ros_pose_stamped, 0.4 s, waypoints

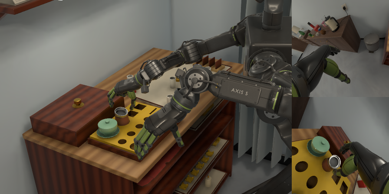R 584 -20 918, 22 -13 -97, 97 6 22, 66, tips 15 6 124, 23 87 125, 6 87 126, -10 40 66, -21 39 59. L 341 489 1097, 0 0 -100, -92 -38 0, 96, tips 15 12 123, 21 -106 124, 4 -106 125, -13 -107 122, -28 -104 102. Base. Camera 185 1368 1750, 18 -86 -49, -98 -18 -6
right_pose: {position: {x: 0.5835, y: -0.0203, z: 0.9184}, orientation: {x: 0.684, y: 0.718, z: 0.030, w: 0.125}}
right_gripper: {position: 0.0664}
right_thumb: {thumb_x: 0.0151, thumb_y: 0.0059, thumb_z: 0.1242}
right_index: {index_x: 0.0235, index_y: 0.0873, index_z: 0.1254}
right_middle: {middle_x: 0.0060, middle_y: 0.0873, middle_z: 0.1256}
right_ring: {ring_x: -0.0098, ring_y: 0.0402, ring_z: 0.0658}
right_little: {little_x: -0.0214, little_y: 0.0394, little_z: 0.0593}
left_pose: {position: {x: 0.3412, y: 0.4895, z: 1.0968}, orientation: {x: 0.832, y: -0.555, z: 0.000, w: 0.000}}
left_gripper: {position: 0.0960}
left_thumb: {thumb_x: 0.0150, thumb_y: 0.0120, thumb_z: 0.1231}
left_index: {index_x: 0.0211, index_y: -0.1057, index_z: 0.1242}
left_middle: {middle_x: 0.0040, middle_y: -0.1062, middle_z: 0.1253}
left_ring: {ring_x: -0.0125, ring_y: -0.1069, ring_z: 0.1215}
left_little: {little_x: -0.0281, little_y: -0.1044, little_z: 0.1022}
base: {forward: 0.0000, left: 0.0000, turn_left: 0.000}

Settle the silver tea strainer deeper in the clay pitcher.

right_pose: {position: {x: 0.5893, y: -0.0233, z: 0.8903}, orientation: {x: 0.685, y: 0.717, z: 0.031, w: 0.126}}
right_gripper: {position: 0.0561}
right_thumb: {thumb_x: 0.0151, thumb_y: 0.0119, thumb_z: 0.1242}
right_index: {index_x: 0.0235, index_y: 0.0823, index_z: 0.1254}
right_middle: {middle_x: 0.0060, middle_y: 0.0823, middle_z: 0.1256}
right_ring: {ring_x: -0.0099, ring_y: 0.0410, ring_z: 0.0653}
right_little: {little_x: -0.0215, little_y: 0.0395, little_z: 0.0596}
left_pose: {position: {x: 0.3412, y: 0.4895, z: 1.0969}, orientation: {x: 0.832, y: -0.555, z: 0.000, w: 0.000}}
base: {forward: 0.0000, left: -0.0001, turn_left: 0.000}
